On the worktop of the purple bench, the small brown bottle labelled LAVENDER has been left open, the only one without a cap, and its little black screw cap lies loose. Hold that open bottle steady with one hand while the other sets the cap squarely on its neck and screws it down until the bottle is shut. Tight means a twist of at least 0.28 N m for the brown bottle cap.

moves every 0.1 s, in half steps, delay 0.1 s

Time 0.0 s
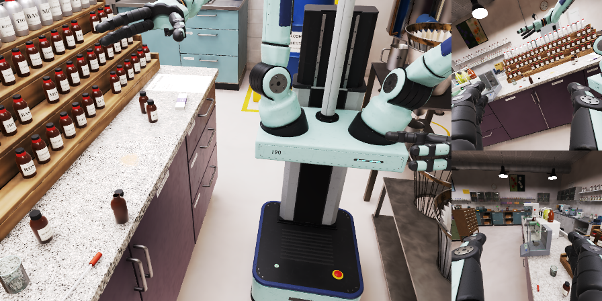C534 R459558445472507404404506529152t500408677i515590678m485590678e549528559 L603610409402507516517531594152t500592677i515409678m485409678e685547464

hold
R496506501504500502500t500504500i500497500m500497500 L491502502t500496500i500504500m500504500
R490514503510500507500t500507500i500493500m500493500 L476508505502498499500t500493500i500508500m500508500
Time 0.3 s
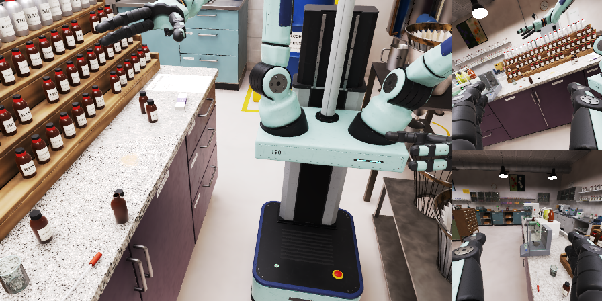C534 R459559445472507404404505529152t500408677i515590678m485590678e549528559 L603610409401507516517531594152t500592677i515409678m485409678e685547464

R479526506519498511500t500510500i500490500m500490500 L457514510t500490500i500510500m500510500
R472536509527496515500t500510500i500489500m500489500 L441520515502498496500t500489500i500510500m500510500
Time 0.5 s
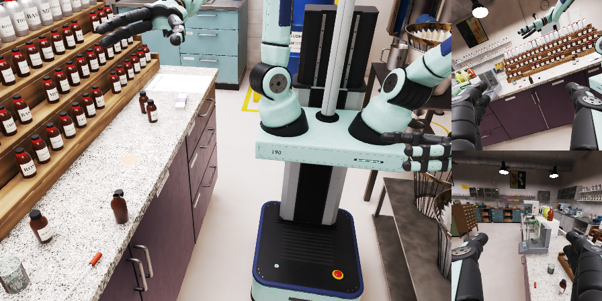C534 R458561446472511405404501529149t500414677i515585679m485585679e549527559 L600611410401507515517530594149t500587677i515415678m485415678e684547463

R467544510533494517500t500509500i500489500m500489500 L432524517502496496500t500490500i500510500m500510500
R466546508533494517500t500508500i500489500m500489500 L428524518502496496500t500492500i500511500m500511500
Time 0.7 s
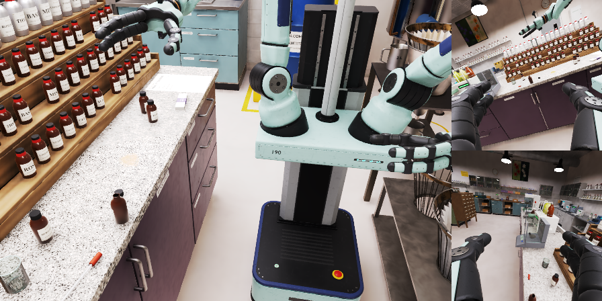C534 R455565447472520406404492527135t500420677i515578679m485578679e547527558 L593614411401508515517529594136t500580677i515422678m485422678e682547463

R468546507533494517500t500506499i500490499m500490499 L429524516502496496500t500494500i500511500m500511500
R468548507533492517500t500506499i500490499m500490499 L429524516504496495500t500495500i500511500m500511500
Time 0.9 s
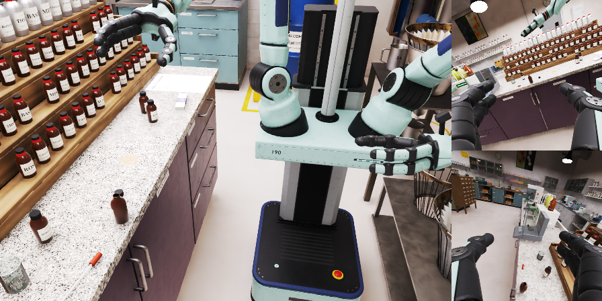C534 R451570448473529408404483523124t500425677i515571679m485571679e544527556 L585616413401509514516528595124t500575677i515428678m485428678e679547461

R466548508533490517500t500506500i500489500m500489500 L429522516505496496500t500494500i500511500m500511500
R465550510532488516500t500507500i500489500m500489500 L429524516502496496500t500493500i500511500m500511500
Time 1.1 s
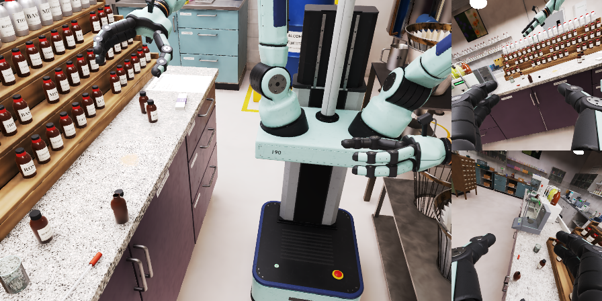C534 R448576449474539412405474517114t500428676i515565678m485565678e541527554 L577619415401511513515527595114t500572677i515435678m485435678e676547460

R465552510532488516500t500508500i500488500m500488500 L431524515502496496500t500492500i500511500m500511500
R466554508532488516500t500509500i500488500m500488500 L431524515502494496500t500492500i500511500m500511500
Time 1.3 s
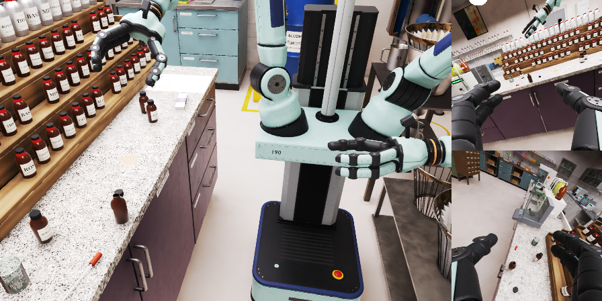C534 R443583450476550417406466507101t500434677i515557678m485557678e534526551 L568622417401512511514525596101t500566677i515443678m485443678e671547457

R466554508532486516500t500509500i500488500m500488500 L431524515502494496500t500491500i500512500m500512500
R468554507533484513500t500509500i500488500m500488500 L429524516504496495500t500491500i500511500m500511500
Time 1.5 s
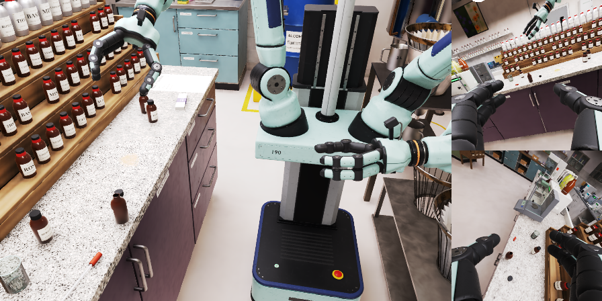C534 R440588451476556420408461500092t500438677i515552678m485552678e532527550 L562624418401513510513525596093t500563677i515448678m485448678e669548456

R468556507531484511500t500509500i500488500m500488500 L429524516504496495500t500491500i500505500m500505500
R469558506531482511500t500509500i500488500m500488500 L429522516502494496500t500491500i500504500m500504500e449504489
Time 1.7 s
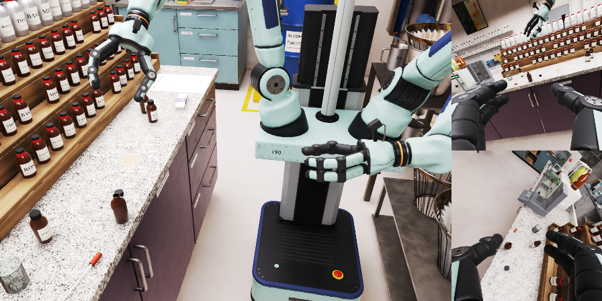C534 R437594452479564426410458489079t500443677i515545678m485545678e527527547 L555627420401514509512523597081t500557677i515454678m485454678e664549455

R469558509531482511500t500509500i500495500m500495500 L431524515502494496500t500491500
R469558509531482511500t500510500i500495500m500495500 L430524514504494495500t500500499i500501500m500501500
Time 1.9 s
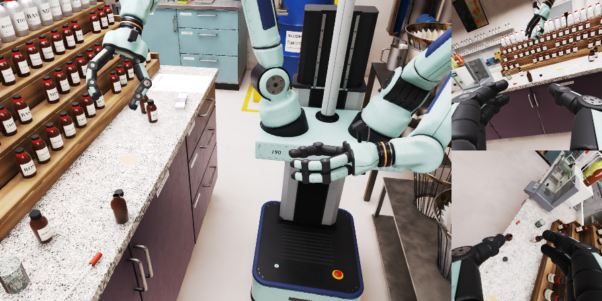C534 R433600453481571432413456478067t500448677i515538678m485538678e521528545 L547629422401515507511522597074t500552677i515455678m485455678e659549453

R471560505530480510500t500511500 L430524514t500496499i500505499m500505499
R472560504530478510500t500512500 L430524514503496498500t500498500i500501500m500501500
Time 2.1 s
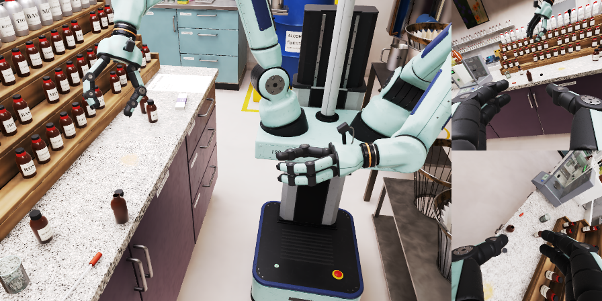C534 R430607454482578440417456467060t500454677i515537678m485537678e516529543 L539632423402517506510520597072t500550677i515456678m485456678e654550452

R474560505530478507500t500503500i500496500m500496500 L430524514505494496500t500495500
R474562505530478507500t500508498i500492498m500492498 L430524514504494495500i500501500m500501500
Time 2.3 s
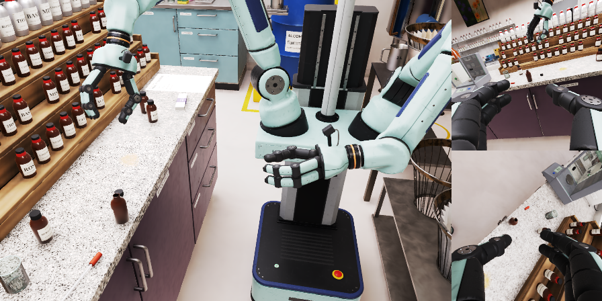C534 R427614454485584447421457455052t500461677i515535678m485535678e509531542 L532635425402518505509519598067t500548677i515458678m485458678e648552450

R476562505529476505500t500502500i500499500m500499500 L430524514504494495500i500499500m500499500
R478564504529476505500t500504500i500499500m500499500 L430524514504494495500i500499500m500499500
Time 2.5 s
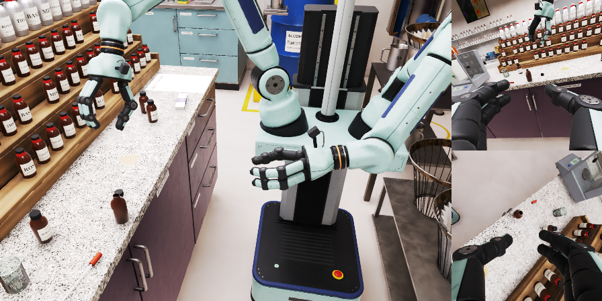C534 R424621455487589455426462444045t500463676i515531677m485531677e502534540 L524638426402519504507518598066t500546677i515458678m485458678e642553449

R481564502528476504500t500500501i500504501m500504501 L430524514504494495500t500499500
R483564501527476502500e437540478 L431524512502492496500
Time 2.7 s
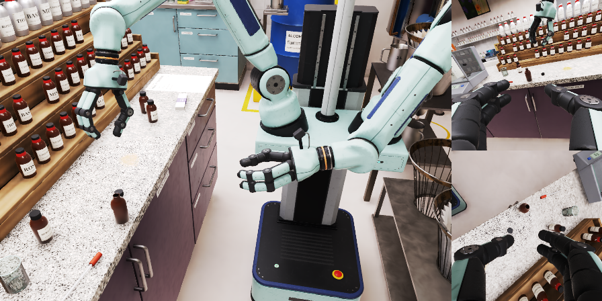C534 R422628456490593464433467434045t500464676i515532678m485532678e496538538 L517640428402521502506516599066t500546677i515457678m485457678e636555449

R486566501528474501500 L431524512502492496500
R485566504528474501500 L429526512505494496500
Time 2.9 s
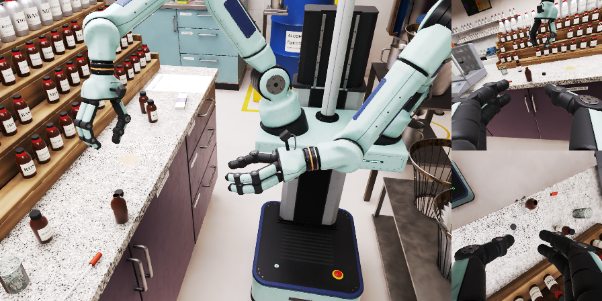C534 R420635456493596472439474425047t500464677i515533678m485533678e489542535 L509643429403523500503515599066t500545677i515457678m485457678e629557449

R489566499527474499500 L429526512505494496500
R492566499526474498500 L432526510504492495500
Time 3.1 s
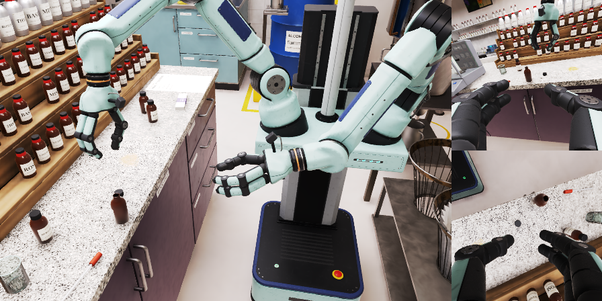C534 R419642457495598482447482417047t500464677i515534678m485534678e483546532 L501646430403524499502513599066t500545677i515457678m485457678e622559450

R494564499525476496500 L432524510504492495500
R496556498522478496500 L430524511504492495500
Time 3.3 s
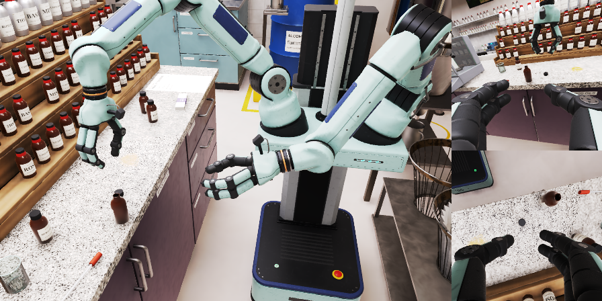C534 R418649457498600491455491411047t500464677i515534678m485534678e477551528 L494649431403526497500512599066t500545677i515457678m485457678e616561451

R500538497516464498500 L430526508505492494500
R500516500508440501500 L430528508505492494500
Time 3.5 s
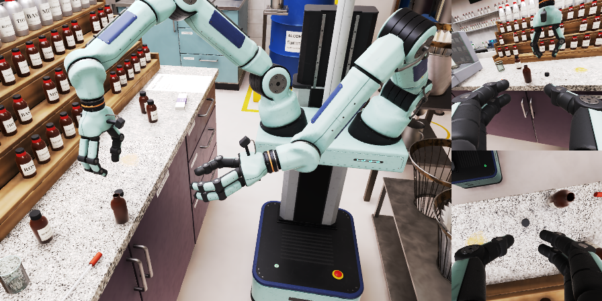C534 R418655457500600498464498407047t500464677i515534678m485534678e473556523 L486652432404528495498510599066t500545677i515457678m485457678e609564453

R501502502501422502500 L435526507505490496500
R501498502500416500500 L441522505505490496500
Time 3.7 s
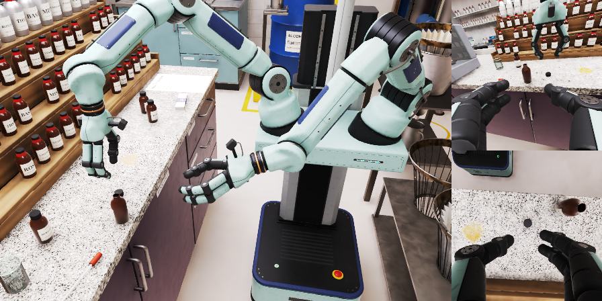C534 R418656457500600500488500401047t500464677i515534678m485534678e472558522 L479655433405530493495508600066t500545677i515457678m485457678e603567455

R500498500500414500500e490508510 L444522503504492495500e456526519
R499500498500412500500 L446522501504492495500e458526517
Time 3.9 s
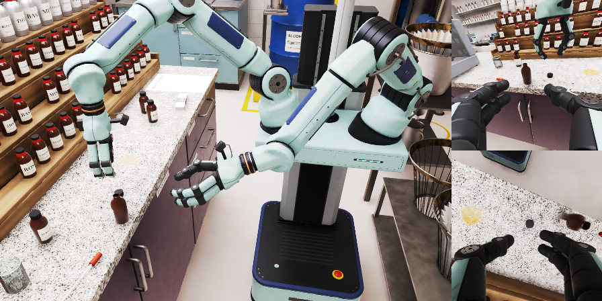C534 R418656457500600500520500402047t500464677i515534678m485534678e471558522 L472657434406531490492506599066t500545677i515457678m485457678e597569458

R500500500500412500500 L446522501505490496500
R500500500500412500500 L446522501505490496500
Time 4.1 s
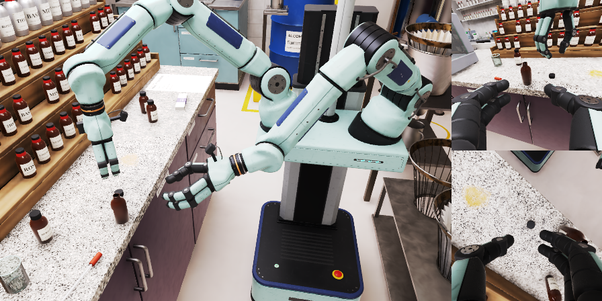C534 R418656457500600500551500414047t500464677i515534678m485534678e470559524 L467660434406533488489505599066t500545677i515457678m485457678e592573459

R502500499500414500500 L446524499505490494500
R502500499500418500500 L449522496505490494500
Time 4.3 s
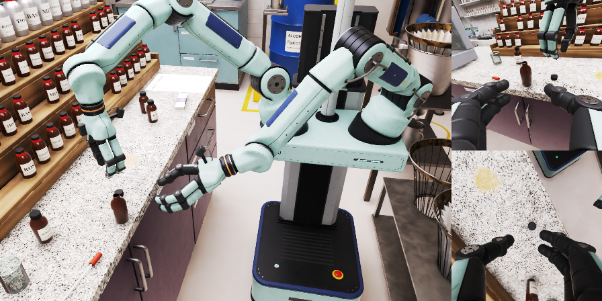C534 R418656457500600500576500434047t500464677i515534678m485534678e469560524 L460663434407535486486503599066t500545677i515457678m485457678e587576462

R500500500500426500500 L456520496504490495500
R501500502500438500500 L466516496505492496500
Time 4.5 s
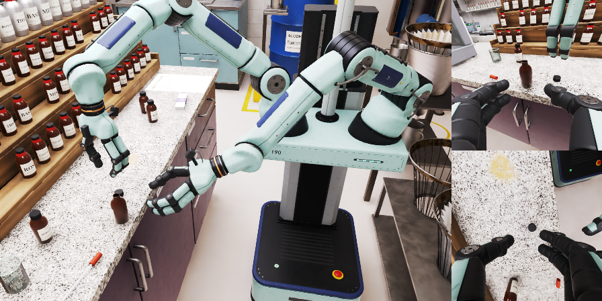C534 R418656457500600500591500459047t500464677i515534678m485534678e469560525 L455665434409538484483501599066t500545677i515457678m485457678e583579464

R500498500500462500500 L480508497503494498500
hold
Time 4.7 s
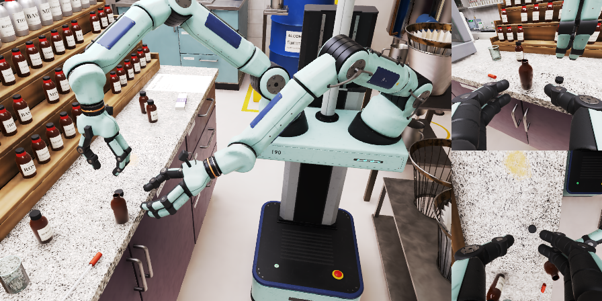C534 R418656457500600500598500479047t500464677i515534678m485534678e469560525 L452667433410539482480500598066t500545677i515457678m485457678e580582466

hold
hold
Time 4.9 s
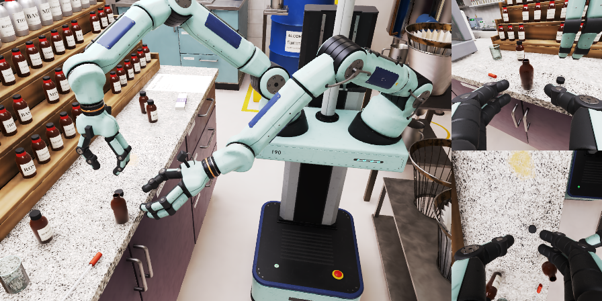C534 R418656457500600500598500482047t500464677i515534678m485534678e468560525 L452667433410539481479500598066t500545677i515457678m485457678e579583467

R510514497t500502500i500498500m500498500
R516528495t500505500i500495500m500495500e492508503
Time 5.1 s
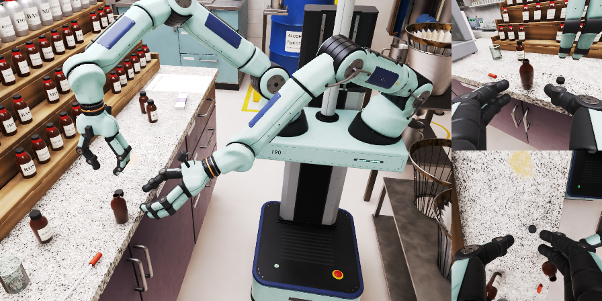C534 R418656457500600500598500482047t500464677i515534678m485534678e468560525 L452667433410539481479500598066t500545677i515457678m485457678e579582467

R516546495t500505500
R513556497t500505500i500495500m500495500 L500500500
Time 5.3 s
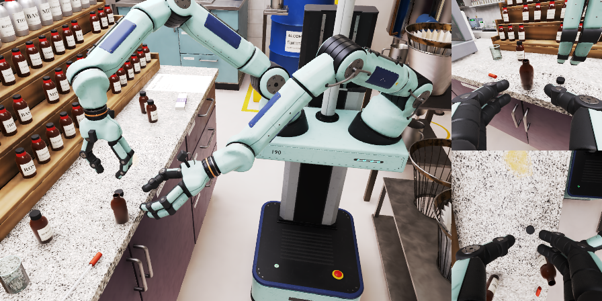C534 R420660456500600500598500481042t500467677i515531678m485531678e468561525 L452667433410539481479500598066t500545677i515457678m485457678e579582467

R510558497i500498500m500498500
R506552498t500501500
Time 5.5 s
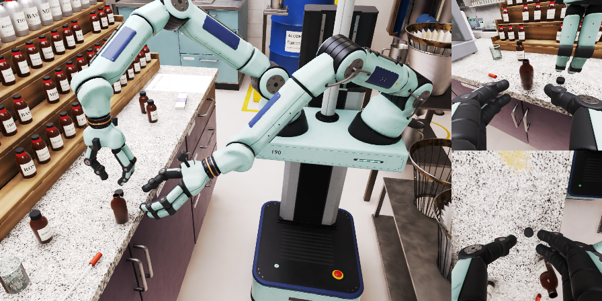C534 R421666456500600500598500481036t500470677i515529678m485529678e466563525 L452667433410539481479500598066t500545677i515457678m485457678e579582467

R502546499t500502500i500498500m500498500
R500540500t500501500i500499500m500499500
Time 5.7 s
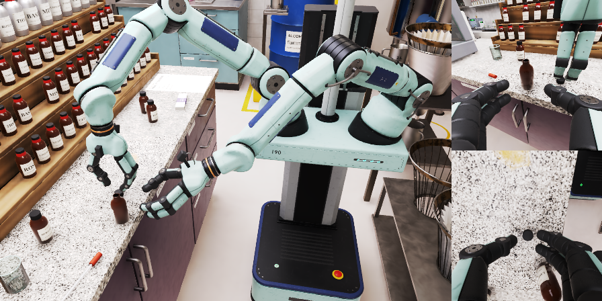C534 R421672456500600500598500481035t500471677i515528678m485528678e465565524 L452667433410539481479500598066t500545677i515457678m485457678e579582467

R500530500
R500524500
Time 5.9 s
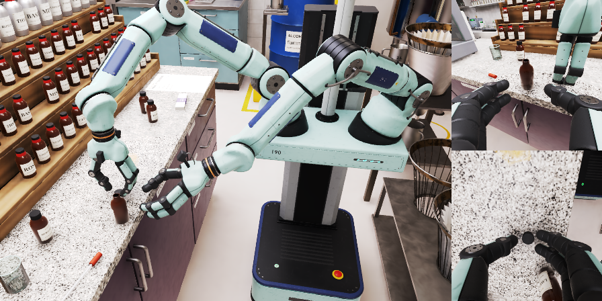C534 R421676456500600500598500481033t500471677i515527678m485527678e463567524 L451667433410539481479500598066t500545677i515457678m485457678e579582467

R500516500
R500510500
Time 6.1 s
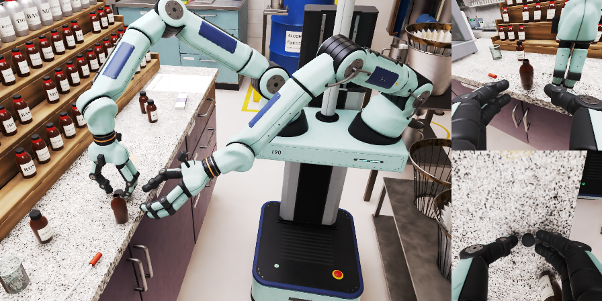C534 R421678456500600500598500481033t500472677i515527678m485527678e463568523 L452667433410539481479500598066t500545677i515457678m485457678e579582467

Rt500499500
hold
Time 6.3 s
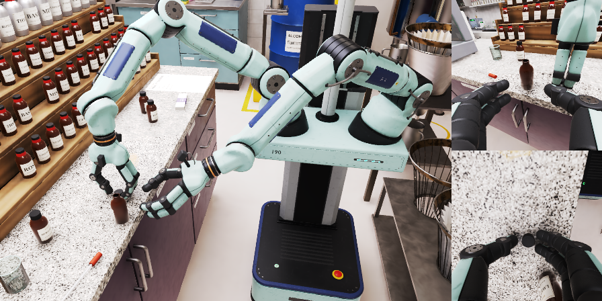C534 R421678456500600500598500481033t500472676i515527678m485527678e462569523 L452667433410539481479500598066t500545677i515457678m485457678e579582467

Rt500501500i500499500m500499500
Rt500504500i500496500m500496500
hold
